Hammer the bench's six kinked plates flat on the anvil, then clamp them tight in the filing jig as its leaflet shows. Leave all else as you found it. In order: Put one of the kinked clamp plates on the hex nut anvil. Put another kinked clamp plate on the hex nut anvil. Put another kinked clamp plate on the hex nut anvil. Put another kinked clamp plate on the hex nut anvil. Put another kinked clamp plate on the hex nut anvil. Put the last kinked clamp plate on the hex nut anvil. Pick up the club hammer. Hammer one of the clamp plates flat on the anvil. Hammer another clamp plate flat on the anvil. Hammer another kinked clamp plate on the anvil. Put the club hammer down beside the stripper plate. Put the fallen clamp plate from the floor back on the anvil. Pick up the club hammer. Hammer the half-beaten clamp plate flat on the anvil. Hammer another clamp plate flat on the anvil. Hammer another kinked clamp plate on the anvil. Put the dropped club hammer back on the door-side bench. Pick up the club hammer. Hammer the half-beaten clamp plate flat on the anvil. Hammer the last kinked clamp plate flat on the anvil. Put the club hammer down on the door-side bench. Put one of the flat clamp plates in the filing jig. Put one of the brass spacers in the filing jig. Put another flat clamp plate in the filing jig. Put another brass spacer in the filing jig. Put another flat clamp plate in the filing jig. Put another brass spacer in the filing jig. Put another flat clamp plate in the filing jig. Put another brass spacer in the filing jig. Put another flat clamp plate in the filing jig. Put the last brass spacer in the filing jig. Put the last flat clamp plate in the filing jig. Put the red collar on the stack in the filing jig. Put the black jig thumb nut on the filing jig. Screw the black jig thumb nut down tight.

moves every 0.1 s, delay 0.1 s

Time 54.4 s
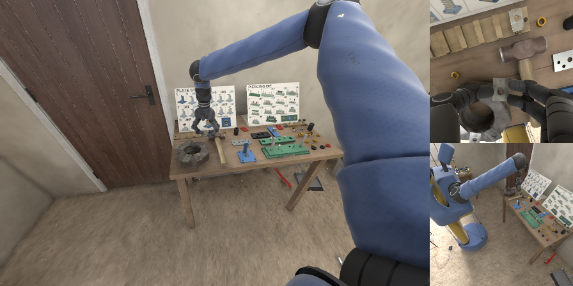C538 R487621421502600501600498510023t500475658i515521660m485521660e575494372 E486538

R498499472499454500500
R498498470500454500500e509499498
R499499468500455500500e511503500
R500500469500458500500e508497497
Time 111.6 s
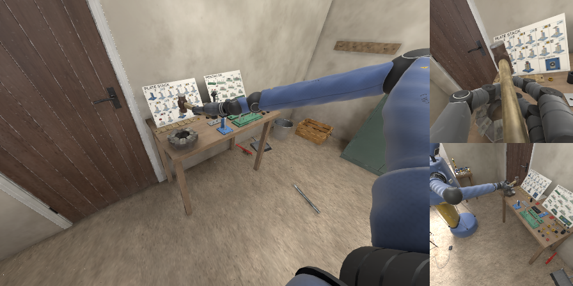C538 R472591443422532553562537569004t500492673i515530680m485507675e634522357 E486538

R504505532501509503500e489510510
R506507542499514502500e482508514
R506511543499516502500e479508516
R506515539499516502500e477511517
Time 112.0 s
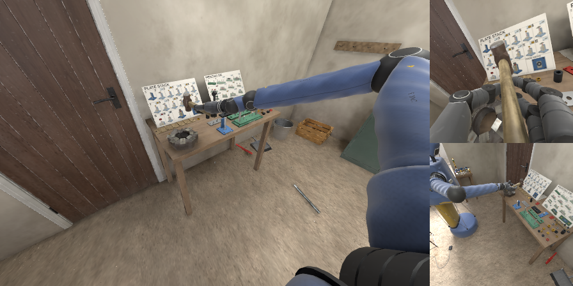C538 R475597460433536565574540554004t500492673i515530680m485507675e627522362 E486538

R504526529500511501500e481519516
R503537519502506502500e486530515
R502545510e490534513
R501545502e493537511
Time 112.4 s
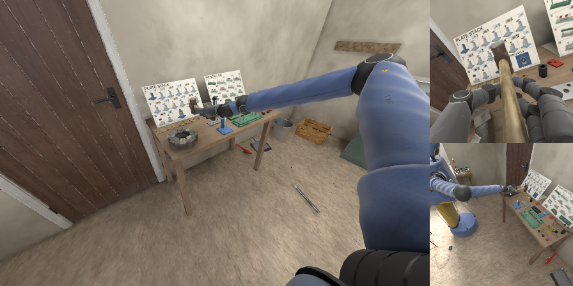C538 R477612468439538569578542546004t500492673i515530680m485507675e620528367 E486538

R499538498e494533509
R499531496e496530507
R499522497e497524505
R500515498e497520504
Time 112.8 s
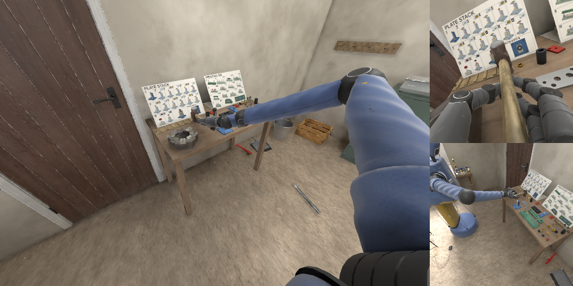C538 R477627468439538569578541546004t500492673i515530680m485507675e618536370 E486538

R499507498e498517503
R499500498505500501500e502514501
Re501512501
Re502508500
